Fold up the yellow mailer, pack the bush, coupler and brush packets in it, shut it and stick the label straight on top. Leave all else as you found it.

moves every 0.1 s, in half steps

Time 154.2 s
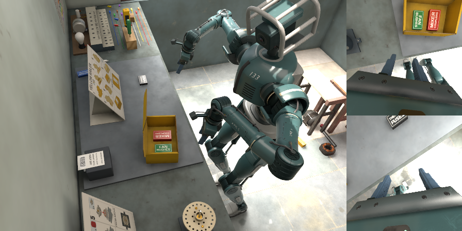C548 R515752571470595503509500600076e579704628 L536735432475597504512500599044e593682368

hold
hold
hold
B499499501
B499496504
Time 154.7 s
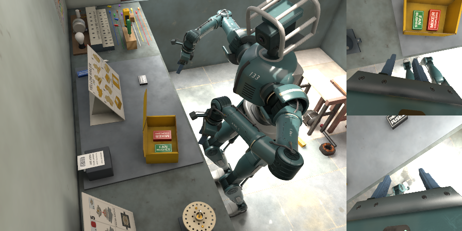C548 R515752571469595502508500600076e579704628 L536735432474597504512500599044e593682369

B498492508
B496489511
B495486514
B494483517
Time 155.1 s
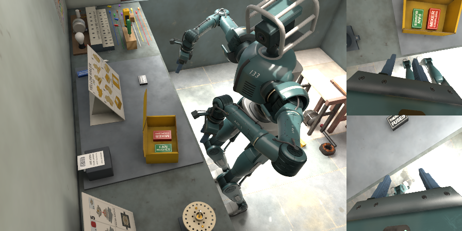C548 R513752573469595502505500600076e575704631 L539735435474597503509500600044e597682372

B494480521
B493477523
B492474525
B491471528
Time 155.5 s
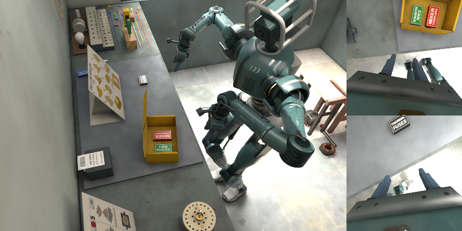C548 R509752576469595500499500600076e567704638 L543735440474597501502500600044e606682381

B491470531
B490468533
B489466534
B489464535
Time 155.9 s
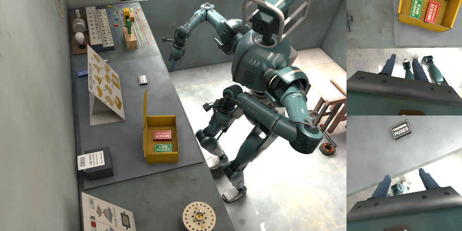C548 R502752579470595497489500599076e554704647 L550735447474597499493499600044e618682395

B489462537
B488461539
B488460540
B488460540
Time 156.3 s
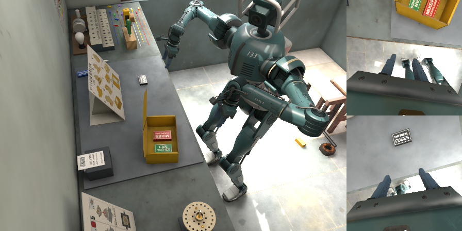C548 R494752583470595493478500598076e538704656 L556735457475597496482500598044e630682413

B488459540
B488459540
B488459541
B488460541
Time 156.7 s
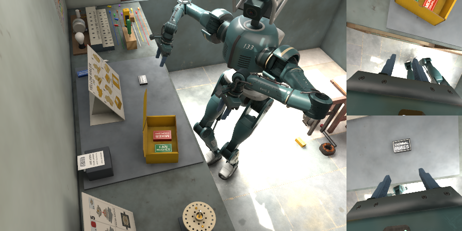C548 R485752586471595490467500594076e520704664 L562735469475597493470500595044e640682434

B488461539
B488462538
B489462538
B489464536
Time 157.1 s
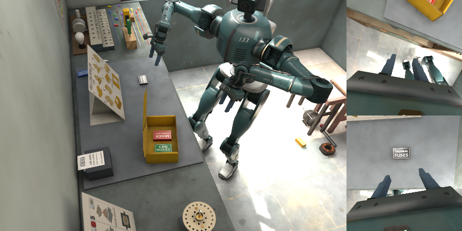C548 R478752588472595487457500590076e502704669 L566735478476597490460500592044e648682454

B489465534
B490467532
B491469531
B491472528
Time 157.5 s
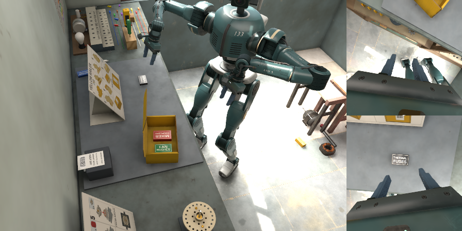C548 R469752589474595484447500585076e486704672 L569735490477597487450500587044e652682472

B492475526
B493477523
B494480520
B494483517
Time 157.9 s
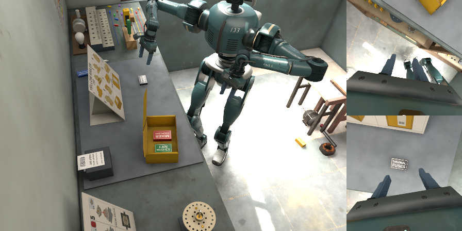C548 R464752588475595482442500582076e475704673 L570735496478597486445500584044e655682485

B495486515
B496489512
B497492508
B498495504
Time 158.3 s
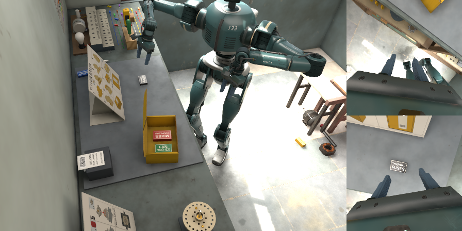C548 R461752588476595481439500579076e470704673 L570735501479597485442500581044e656682492

hold
hold
hold
R479502521499502502500
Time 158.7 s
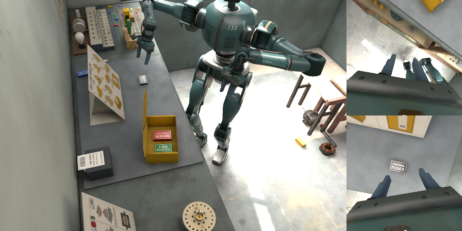C548 R461752588476595481439500579076e469704673 L570735501479597485441500581044e655682493

R454506547498504504500
R430508569496506503500
R419510579496506505500e570540553
R409510581497506505500e562536542
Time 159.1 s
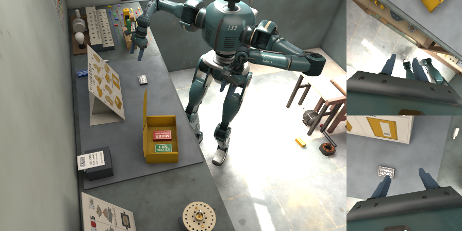C548 R448754601473594480441501581076e481711684 L570735501479597485441500581044e655682493

R404512577497508505500e545524527
R396512562497508505500e517508510
R388514545497508505500e490498493
R381514519497508507500e465488477
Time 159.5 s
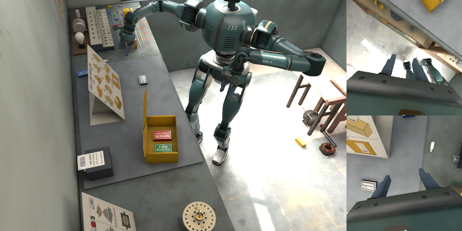C548 R429756614470593479445500584076e486713687 L570735501479597485441500581044e656682493

R377516500497508507500e448480465
R376516486497506507500e438472453
R378516478497506505500e430462441
R380516468e427450428
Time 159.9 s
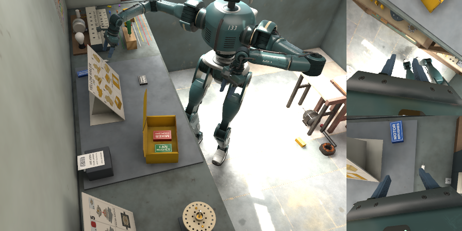C548 R400761614465591479450501586076e473708678 L570735501479597485441500581044e655682493

R384516461501502503500e423438411
R388516447e425434387
R397516436e433454374
R423512442e453482394
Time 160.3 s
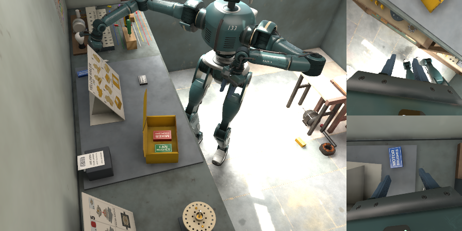C548 R377765605464591479450500587076e458696655 L570735501479597485441500581044e656682493

R455510459499500502500
R480506477
hold
hold
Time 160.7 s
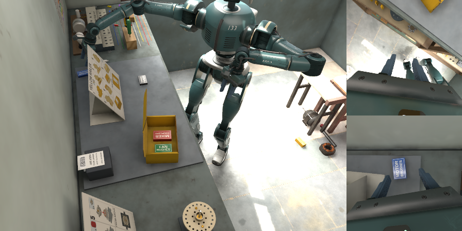C548 R370766600464591479450500587076e454696645 L570735501479597485441500581044e655682493

hold
hold
R491516481500504500500
R484536464500506500500
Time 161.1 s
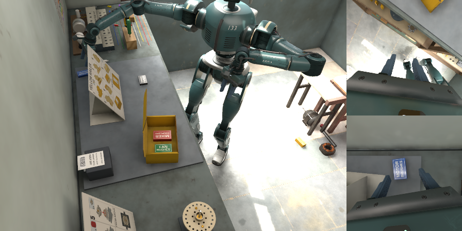C548 R370767599463591479451500587076e454696643 L570735501479597485441500581044e655682493

R484556459500506500500
R489564473
R494556484500502500500
R499540493
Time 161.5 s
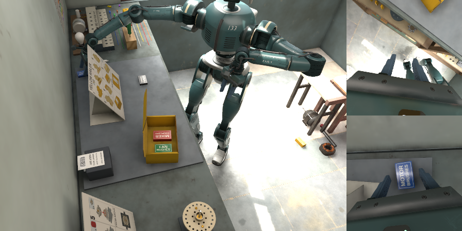C548 R367778593463591481454500589076e452703631 L570735501479597485441500581044e655682493

R499520497
R500506500
R500500500
R500500500500500500460
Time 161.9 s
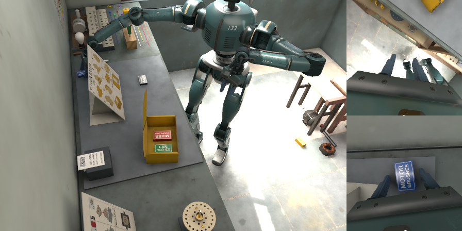C548 R367782592463591481454500589076e452704630 L570735501479597485441500581044e655682493

R500500500500500500460
R500500500500500500460
R500500500500500500460
R500500500500500500460
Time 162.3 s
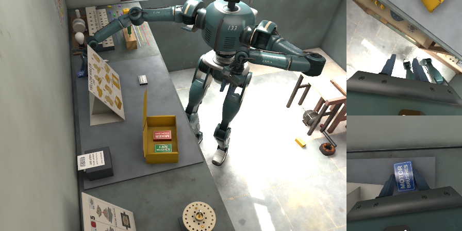C548 R367782592463591481454500589047e452704630 L570735501479597485441500581044e655682493

R500500500500500500460
R500500500500500500490
R500500500500500500490
R500500500500500500490
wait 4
R500474509
R505448522
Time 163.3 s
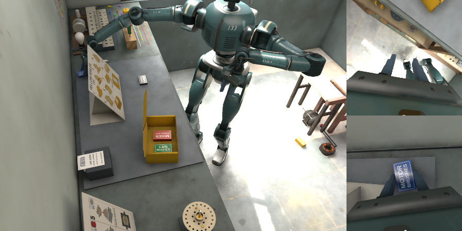C548 R367780593462591481454500589046e452703631 L570735501479597485441500581044e655682493

R528438544
R554442559
R579452568
R597460567
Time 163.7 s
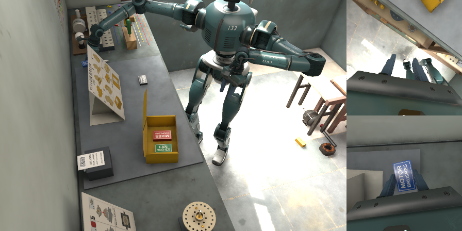C548 R377768604462591481454500589046e457697655 L570735501479597485441500581044e655682493

R611466561
R618472549501498498500e581542611
R624476536501494498500e582540594
R629480525499490497500e581534578
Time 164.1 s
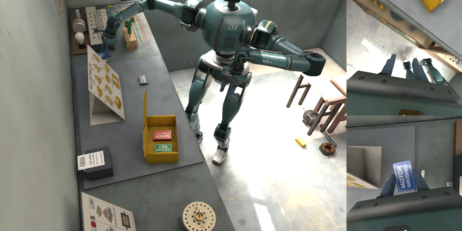C548 R402761614462590480453500588046e474705679 L570735501479597485441500581044e655682493

R632482515501488498500e578524565
R632482500501486498500e569518550
R627482478501486498500e549510532
R620482452501486498500e520500514
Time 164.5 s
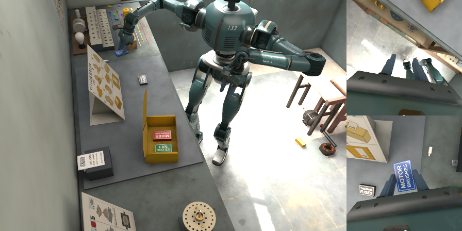C548 R429757614464590476445500583046e488709690 L570735501479597485441500581044e655682493

R608484429501484498500e486496491
R599486412501484498500e453484469
R583488413501486498500e438478458
R568490426501490498500e439480456
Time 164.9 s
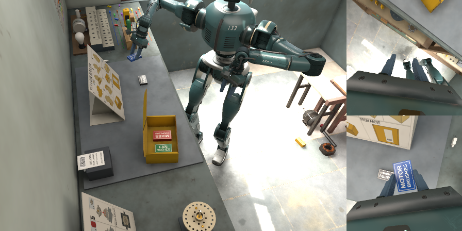C548 R449753597467590474437499577046e481706685 L570735501479597485441500581044e655682493

R544492452499494497500e460488468
R520498481
R504500495
R500500500500498500500
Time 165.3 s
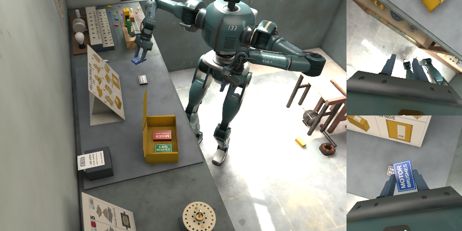C548 R455752591468591472435500576046e476705681 L570735501479597485441500581044e655682493

hold
hold
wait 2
B501502498
B501505495
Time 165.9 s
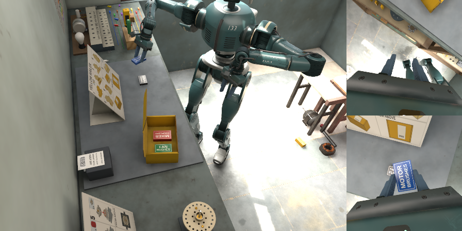C548 R455752591468591472434500575046e476705681 L570735501479597485442500581044e655682492

B502508493
B503510491
B504513488
B504515486
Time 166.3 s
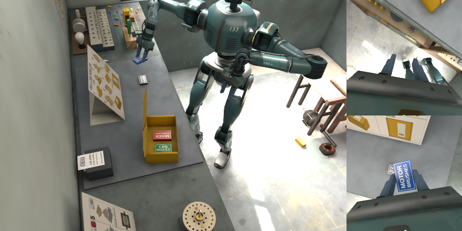C548 R458752591468591473436500577046e481705680 L570735498479597486444500583044e655682487

B505517484
B505519482
B506522479
B507524477
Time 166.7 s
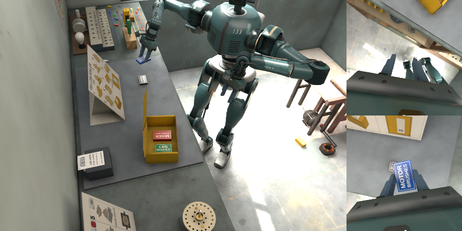C548 R463752592466591475441500580046e491705679 L570735493478597487448500586044e654682477

B508526476
B508527474
B509529472
B509531470
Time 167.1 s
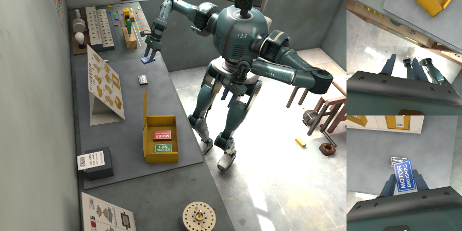C548 R470752592464591477447500585046e505705677 L569735485477597489455500589044e652682463

B510533469
B510534468
B511535467
B511537465
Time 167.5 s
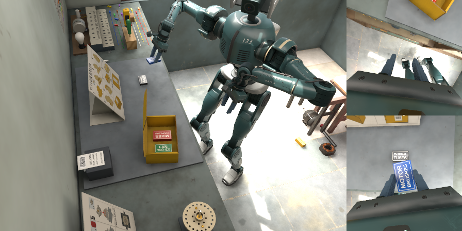C548 R479752591462591481455500589046e521705673 L568735475476597491464500593044e648682446

B511538464
B511538464
B512539463
B513540462
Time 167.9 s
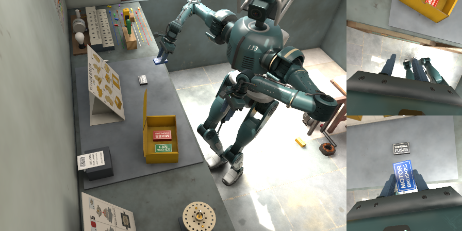C548 R489752589460591485465500594046e540705666 L565735464475597494474500597044e641682426

B513541461
B512541461
B512541461
B512540462
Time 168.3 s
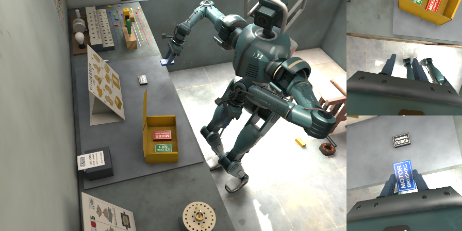C548 R498752586459591489475500597046e559705656 L561735455475597496484500599044e632682407

B513540462
B513540462
B512540462
B512540462
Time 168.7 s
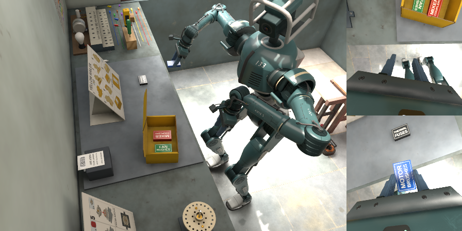C548 R509752582458591494487500599046e576705645 L554735443474597499496500600044e620682389

B512539463
B511538464
B511536465
B511535467
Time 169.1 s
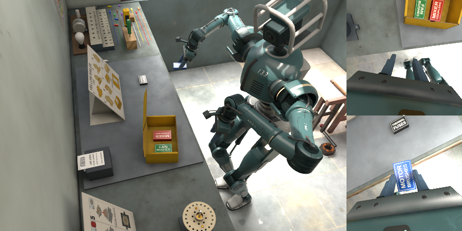C548 R518752577458591499498500600046e591705632 L548735434474597502507500600044e608682373

B510534468
B509533469
R500500500 B509531470
B509530472
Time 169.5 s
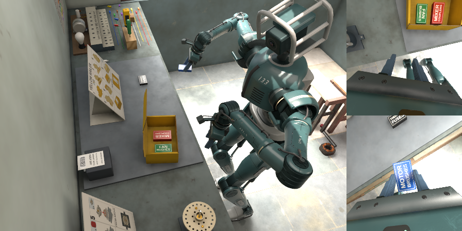C548 R525752572458591503507500600046e603705620 L542735427475597505516500599044e596682360

B508528474
B508526476
B507523478
B506521479
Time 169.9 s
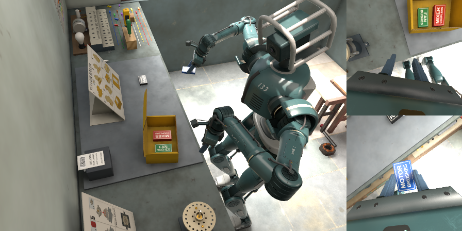C548 R530752567458591506514500599046e611705610 L536735421475597506524500597044e585682351

B505519481
B505518484
B505515486
B504513488
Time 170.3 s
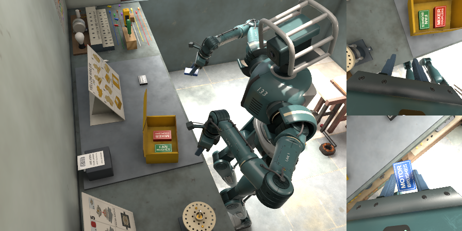C548 R533752564459591508519500598046e617705603 L533735418475597508528500596044e578682345

B503510490
B502508493
B501505495
hold
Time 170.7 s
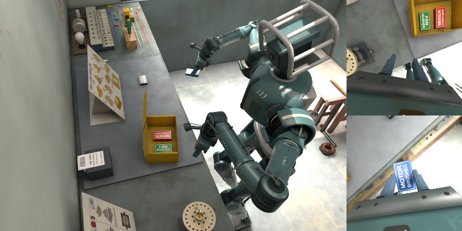C548 R534752563459591509522500598046e619705599 L531735416476597508530500595044e574682343

hold
hold
hold
R498500495
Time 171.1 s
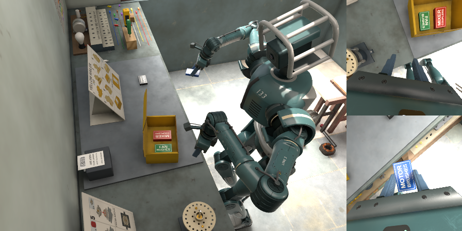C548 R535752563459591509522500598046e619705599 L531735417476597508531500595044e574682343

R488500474
R476502447
R461504413500496500500
R451504389500492500500
